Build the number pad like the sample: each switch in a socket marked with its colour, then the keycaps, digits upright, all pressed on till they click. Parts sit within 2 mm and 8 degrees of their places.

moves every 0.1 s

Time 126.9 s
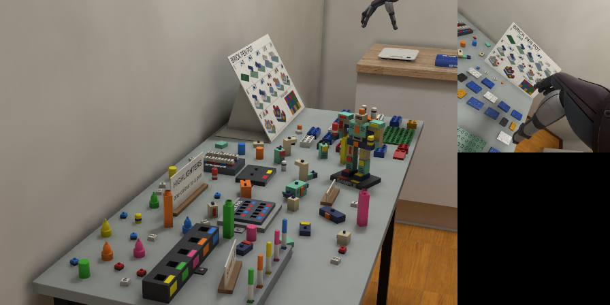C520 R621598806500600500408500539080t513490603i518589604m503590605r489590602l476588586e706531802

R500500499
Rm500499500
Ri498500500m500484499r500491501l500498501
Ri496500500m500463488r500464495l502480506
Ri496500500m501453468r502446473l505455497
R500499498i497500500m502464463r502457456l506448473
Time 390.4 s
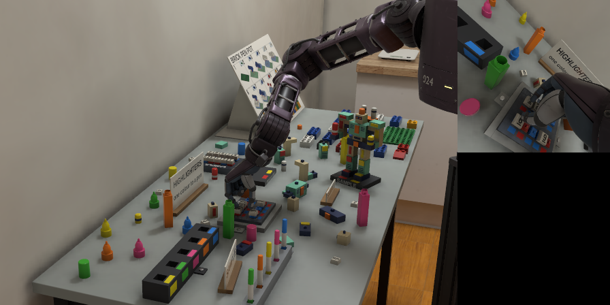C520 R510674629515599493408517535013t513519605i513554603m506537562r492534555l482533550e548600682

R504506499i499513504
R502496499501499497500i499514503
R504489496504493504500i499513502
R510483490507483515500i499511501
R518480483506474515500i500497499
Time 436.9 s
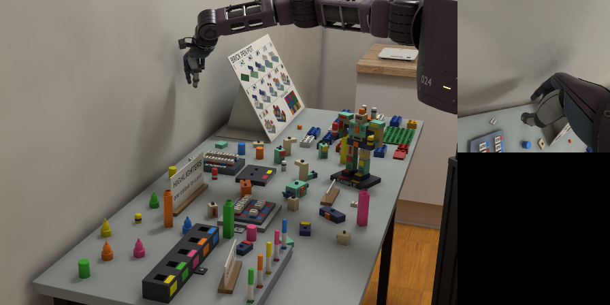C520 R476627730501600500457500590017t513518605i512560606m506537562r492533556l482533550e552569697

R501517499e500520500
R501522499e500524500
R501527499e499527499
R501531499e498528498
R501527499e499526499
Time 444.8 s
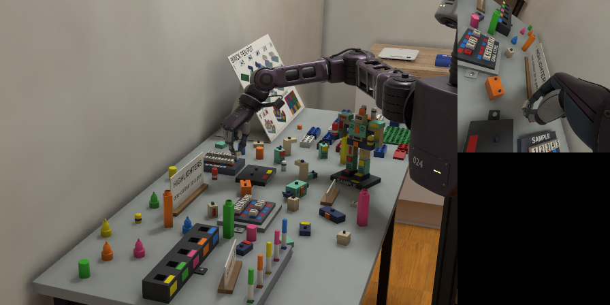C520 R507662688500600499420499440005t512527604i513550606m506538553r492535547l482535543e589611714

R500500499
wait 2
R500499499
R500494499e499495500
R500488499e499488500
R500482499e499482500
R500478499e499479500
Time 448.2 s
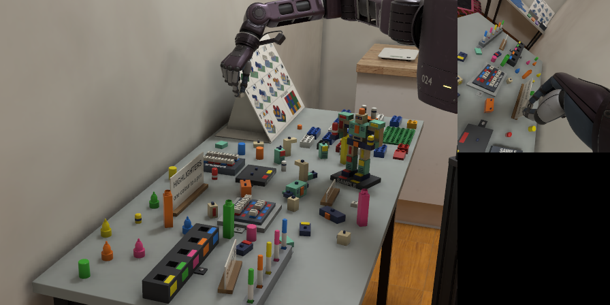C520 R508621684501600500448500414005t514527604i513550606m506538553r492536547l482535543e583567712

R506517483500462500500
R506518483500463501500
R507519482500463500500
R507521481501463500500
R507523480501463500500
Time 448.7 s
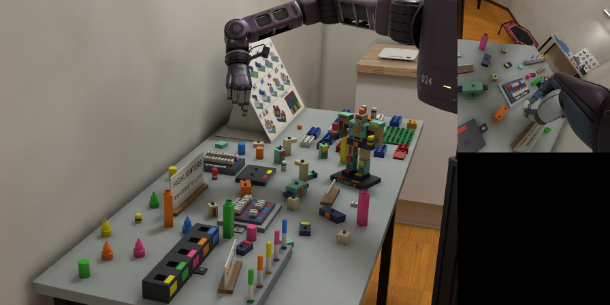C520 R512632676500600500514500401005t513527604i513550606m506538553r492536547l482535543e567568707

R507525478500463500500
R508527477500463500500
R510532474500463500500
R511535472500464500500
R512539469500467500500e471511472
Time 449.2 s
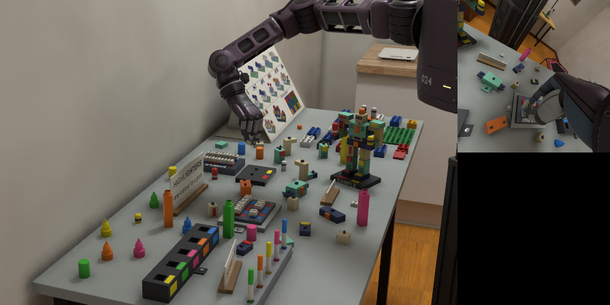C520 R516648663501600500573500432005t513527604i513550606m506538553r492536547l482535543e551572695

R512541468500471501500e471512469
R512542467500477501500e475518469
R513542468500483500500e479522469
R511535474500490500500
R508525481
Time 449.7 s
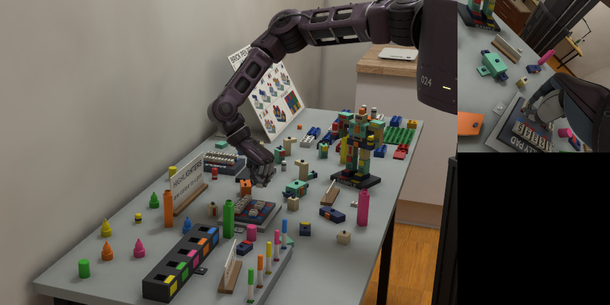C520 R522668648501600500593500463005t513527604i513550606m506538553r492536547l482535543e539581679

R504513490500499501500
hold
R501499499
hold
hold
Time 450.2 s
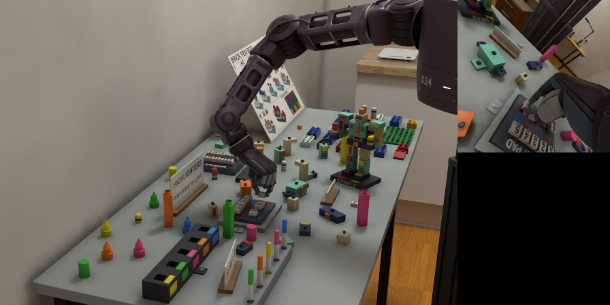C520 R523673645500600500594500465005t513527604i513550606m506538553r492536547l482535543e538583677

R502499498500501500500
R503499496499502500500
R503500496
R502501498
R501502499
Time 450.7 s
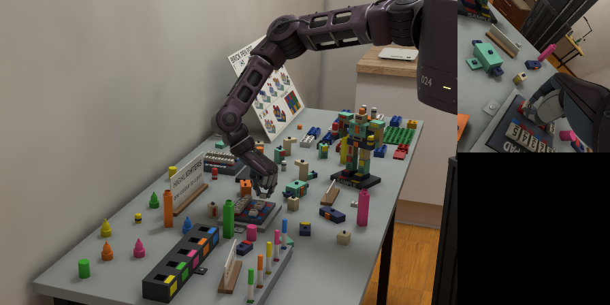C520 R524673644500600500593500463005t513527604i513550606m506538553r492536547l482535543e538583678

R501504499
R501505499
R500505500
R500503500
R501502499
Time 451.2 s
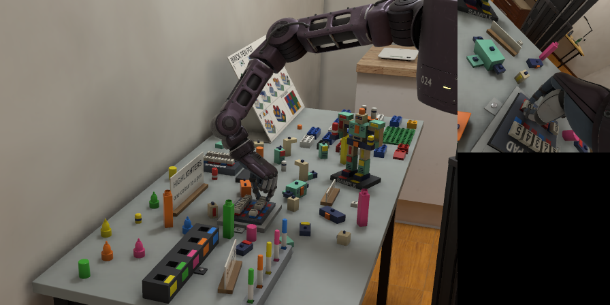C520 R523676644500600499593500463005t513527604i513550606m506538553r492536547l482535543e538585676

R501501499
hold
hold
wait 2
R501499500
hold
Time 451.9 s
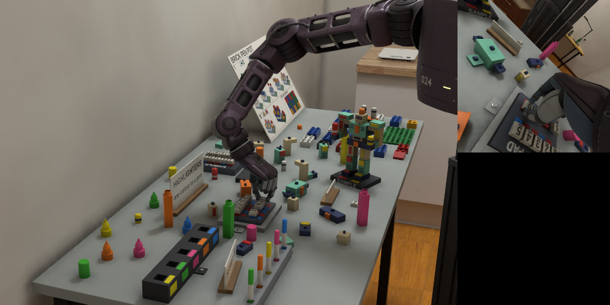C520 R523676644500600499593500463005t513526604i513550606m506538553r492536547l482535543e538585676

hold
R502499499
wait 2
Rt502513496i502488495
Rt501505499i501495499
Rt500499500i500501500
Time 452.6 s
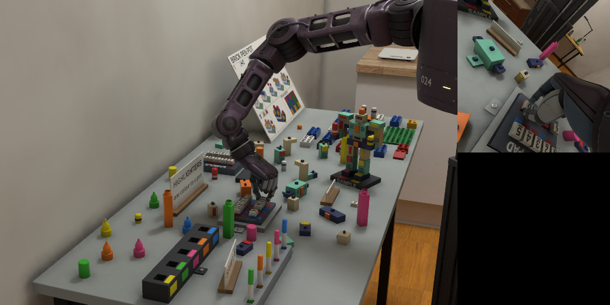C520 R524676644500600499593500463005t513526604i513550605m506538553r492536547l482535543e538585677

Rt500497500i500503500
Rt500496500i500505500
Rt500493500i499510500m500499504r500500501l500500502
Ri499508500m500499503r500498505l500499503
Rt500498500i500504500m500498506r500499504l500498505
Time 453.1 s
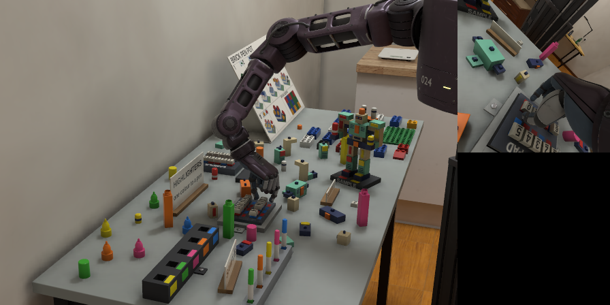C520 R524676644500600499593500463017t513519604i512559606m506537555r492535549l482535544e538585677

Rm499499506
Rm499500505r500500502l500500502
R500499500m500501503l500500501
R501493500r500500502l500500501
R501486499m500500501l500500501
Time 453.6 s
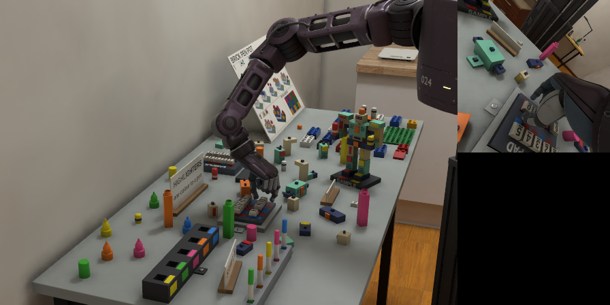C520 R524675644500600499593500463017t513519604i513560606m505537561r492534553l482533548e538584677

R498487500501500504500r500500502l501500501
R495494502503500509500l501500501
R493498503505499512500
R492499503505499512500r500499501l500500501
R495500502504500508500
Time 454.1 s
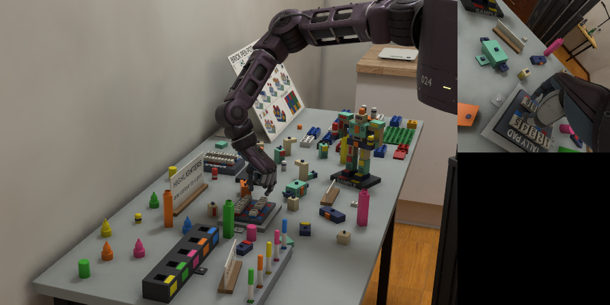C520 R520671645485599505592516465016t513519604i513560606m505536562r492534555l482533550e540580681

hold
R500502499
R500503499
R501506499
R501508499
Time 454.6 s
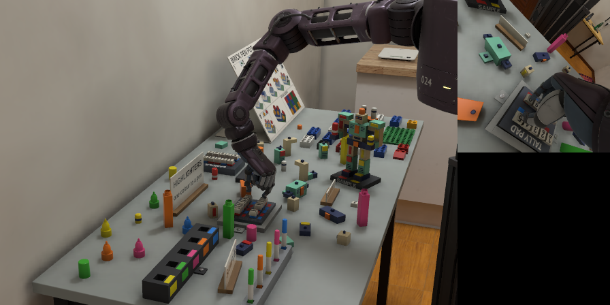C520 R520673645483598507592519465016t513519604i513559605m505536562r492533556l482533550e539580681

R500511500
R499514501i499503500
R498513501
Ri498508502
Ri498510503
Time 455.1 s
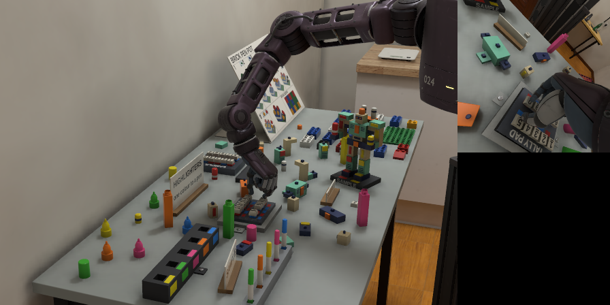C520 R521674645483598506592518465013t513519604i514553602m505536562r492533556l482533550e539582680

Ri498511504
Ri498512504
R498502501i498513504e499496500
R501493500500500501500i498515503
R501485498497508493500i498514502
R497478496493518485500i499508501
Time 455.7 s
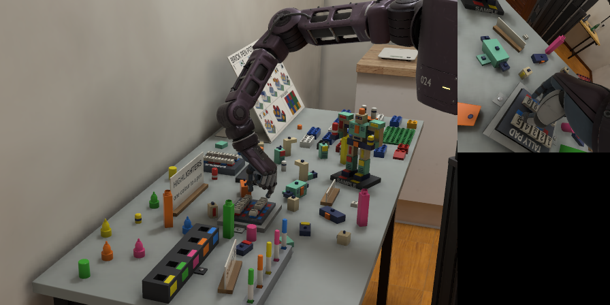C520 R520672645484599506592517464019t513519604i512565606m505536562r492533556l482533550e540579681

R493474494494527489500i501495499
R491473492500533500500i501491499
R489476490506537507500e513481520
R487482488509538508500
R485487486511538506500
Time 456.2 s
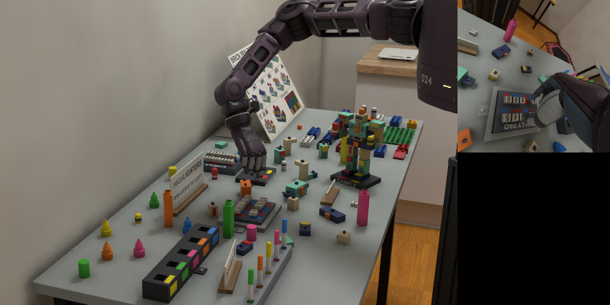C520 R515659641493599512553514416017t513519604i512561606m505536562r492533556l482533550e544574688

R484489486511537505500
R484489486512537503500
R484489487512538502500
R486491489511539501500
R490494492508538500500
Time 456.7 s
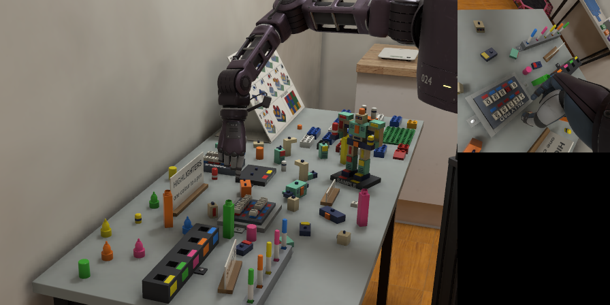C520 R507653636504594535489535407017t513519604i513561606m505536562r492533556l482533550e541569685

R494497496505538501500
R496499499503538502500
R498500500502538502500
R498501500501538502500
R500506502500538505500
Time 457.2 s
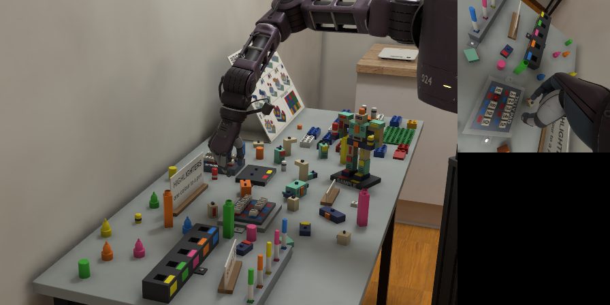C520 R505653635523592532437539432017t513519604i512561606m505536562r492533556l482533550e541569684

R503511505500537509500
R506515507501536514500
R507517508501536518500e502513501
R507518507503535520500e496517492
R506518506505534520500e491520484
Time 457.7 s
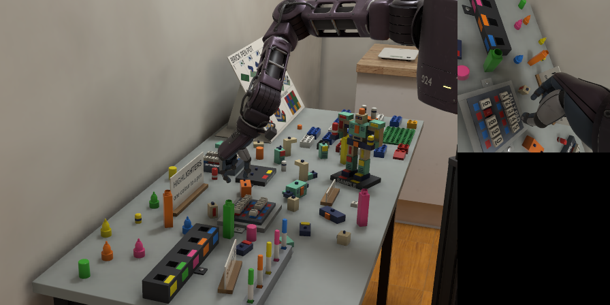C520 R507661638516597518402517494017t513519604i512561606m505536562r492533556l482533550e541575685

R505516504506528516500
R504512503505521510500
R502509501503513505500e492508485
R501507500
R501505500
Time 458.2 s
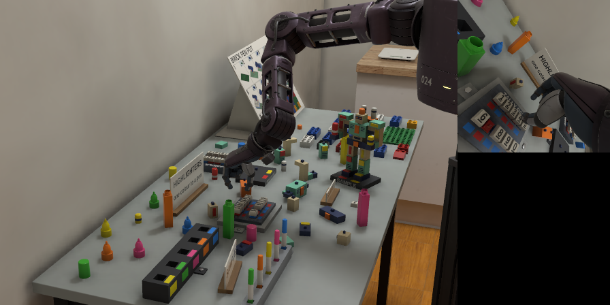C520 R508667640506598521404500527017t513519604i512561606m505536562r492533556l482533550e537581676

hold
hold
hold
B500501499
B501506493
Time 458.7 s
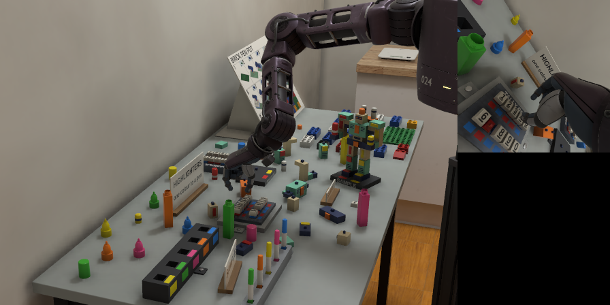C520 R508668640506598521404500527017t513519604i513561606m505536562r492533556l482533550e537582676

B502515484
B504525474
R501498496501500500500 B506534465
R501498497 B508542457
B509549450
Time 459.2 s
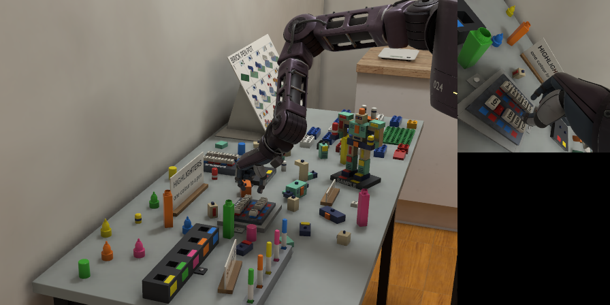C520 R517668639509597521408500538017t513519604i512561606m505536562r492533556l482533550e548582672

B510555444
B512560438
B513563434
B514566431
B514568429
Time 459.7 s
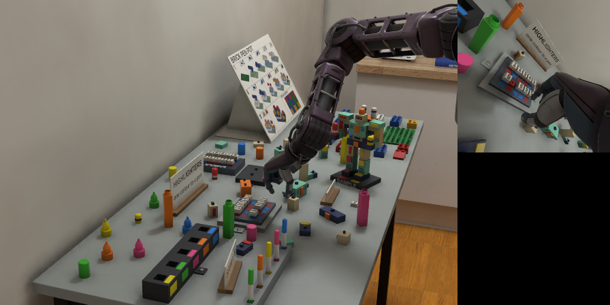C520 R534668632513597518420500559017t513519604i513561606m505536562r492533556l482533550e571582658

B515569428
B514567430
B514565433
B513561436
B511556441
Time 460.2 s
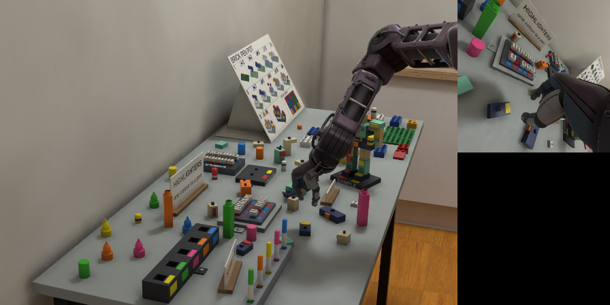C520 R549668622517597514437500578017t513519604i513561606m505536562r492533556l482533550e592582636

B510550447
B508544455
B507537462
B505529470
B503520479
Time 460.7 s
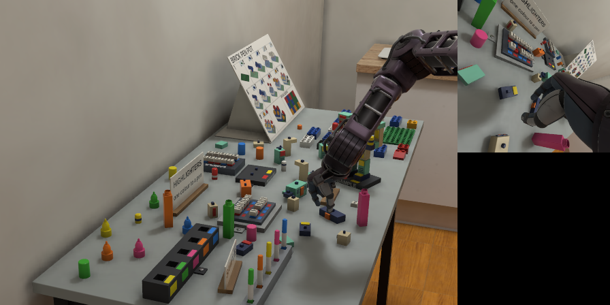C520 R556668614519597511450500586017t513519604i512561606m505536562r492533556l482533550e602582621

B501510490
hold
hold
hold
hold
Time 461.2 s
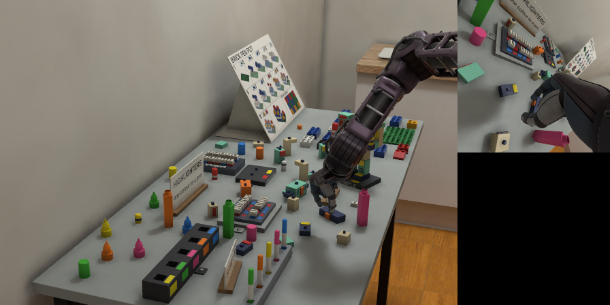C520 R557668614519597511450500587017t513519604i513561606m505536562r492533556l482533550e603582619

hold
hold
hold
hold
R508495512500509499500
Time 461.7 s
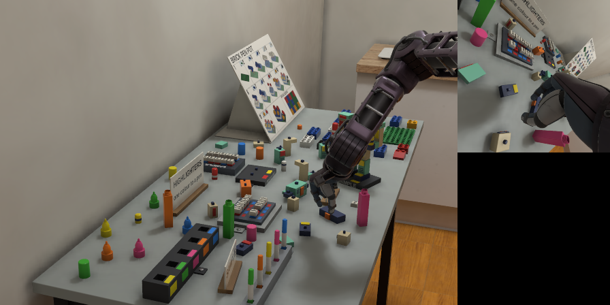C520 R557668614520597511451500587017t513519604i513561606m505536562r492533556l482533550e603582619

R516491525501519499500
R524490537501527499500
R528493544501532498500
R529500547500534497500e508497502
R529509546500534497500e502501500
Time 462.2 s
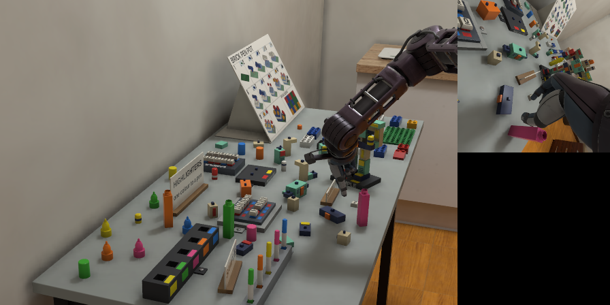C520 R571666635526597499503501600017t513519604i512561606m505536562r492533556l482533550e610579621

R528517544500532498500e496509498
R526522542500530498500e489515496
R522520534500525498500
R515514524501517499500
R509507512501509499500
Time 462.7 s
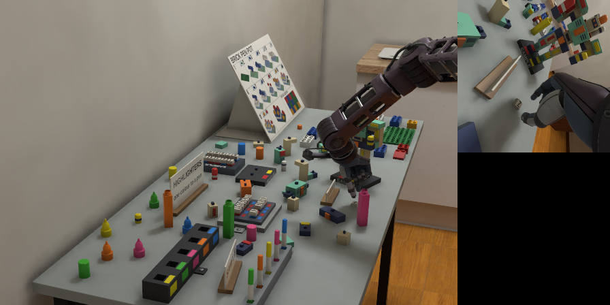C520 R581675652526596487545501590017t513519604i513561606m505536562r492533556l482533550e606585619

R503502503
hold
hold
R499511500500499500500
R499522501500498500500
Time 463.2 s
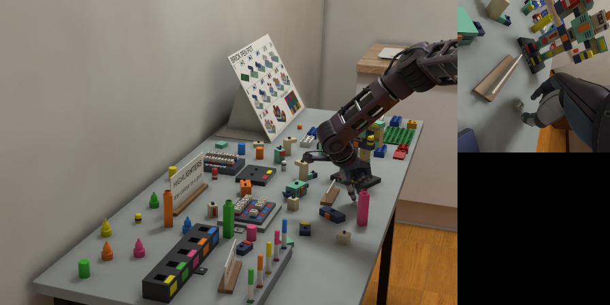C520 R582679654526596486546500589017t513519604i513561606m505536562r492533556l482533550e604587618

R500520500
R500511500
hold
hold
hold
Rt500504500i500493500
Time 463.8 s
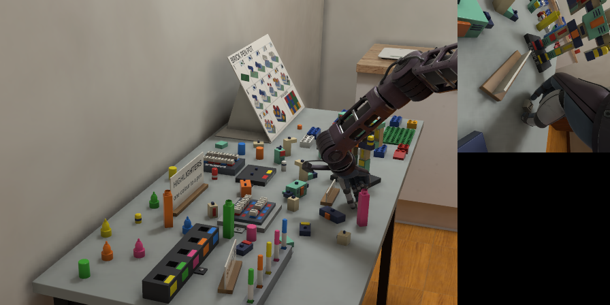C520 R582683654526596487545500589017t513519604i512560606m505536562r492533556l482533550e602592616

hold
Rt500504500i501492499
Rt500504500i501492499
Rt500504500i501493500
Rt500504500
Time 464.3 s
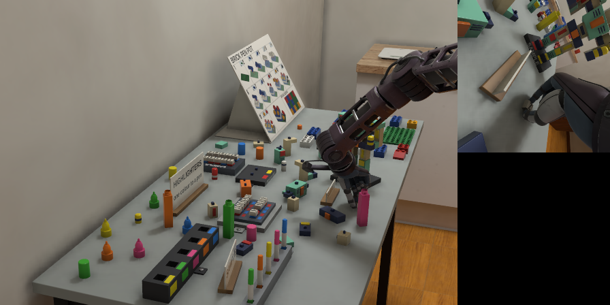C520 R582683654526596487545500589007t513524605i513551606m505536562r492533556l482533550e602592616

Rt500501499i500498499
Rt500506498i501493497r500500499l500500499
Rt501512496i502488495m500500497r500500497l500500498
Rt501515496i502486495l501500498
Rt501512497i502489496l501500498
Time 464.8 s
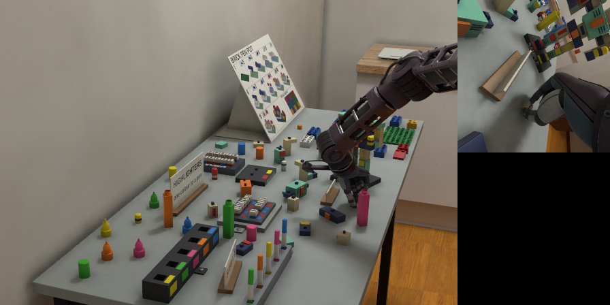C520 R582683654526596487545500589005t512525604i513549605m505537560r492533553l482533549e602592616

R500496499t501507498i501494498m500500497r500500498l501500498
R499491499t501505499i501495499r500500498l500500498
R497482498500497500500m500500497r500500498l500500498
R491473495500493500500i501494498m500500497r500501498l500500498
R478468490500484500500
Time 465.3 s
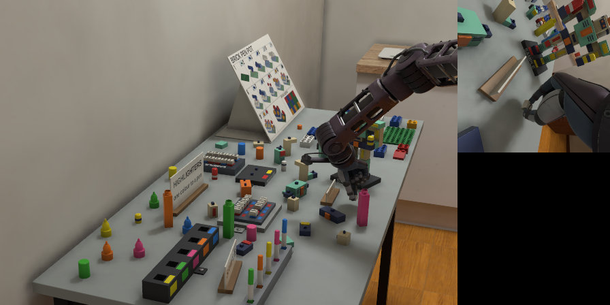C520 R580676653527596488541500591006t513525604i513550605m505537556r492533550l482533546e605587618

R466468485500474500500t501507498l500501499
R459471482500469500500t501509498i501493498m500501499r499501499l500501499e498481503
R457476481500467500500t501511497i501491497m500501499r499501498l500501499e494485501
R455488480500466500500t501508498i501492498m500501498l500501499e490492499
R454498480500465500500t501505499i501494498m500500499r500501499e486499497
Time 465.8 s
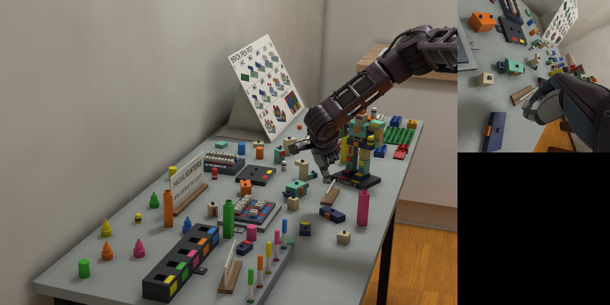C520 R561663646529596502494500600005t513526604i513550605m505538554r491535549l482534544e603579619

R454504480500464500500e482502495
R454506480500464500500t501506498m500500501
R454507480500464501500t501509497i501492497
R454507480500464501500t501510497i501491497
R454508481500464501500t501511497i502489496m500500499r500500499l500500499
